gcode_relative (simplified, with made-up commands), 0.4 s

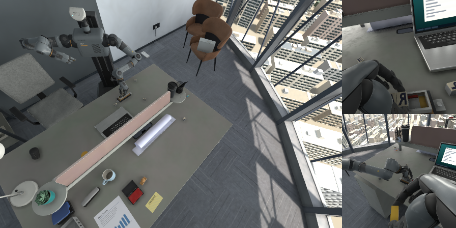R 372 -122 380, -57 24 -79, 56 82 -15, 11, tips 17 27 123, 25 65 125, 6 45 64, -14 43 57. L 557 253 55, 28 -32 -91, -62 -78 8, 12, tips 17 -27 123, 25 -66 125, 6 -45 64, -14 -43 57. Base. Camera 1590 454 1358, -48 18 -86, 19 98 10

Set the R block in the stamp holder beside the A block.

T1 G91 G1 X0.0 Y0.0 Z0.0 A0.0 B0.0 C0.0 S0.0
T2 G91 G1 X0.2 Y-0.4 Z7.2 A0.0 B0.0 C0.0 S16.5
T2 M100 (thumb) -0.6 8.2 1.2
T2 M100 (index) 0.1 -7.1 0.6
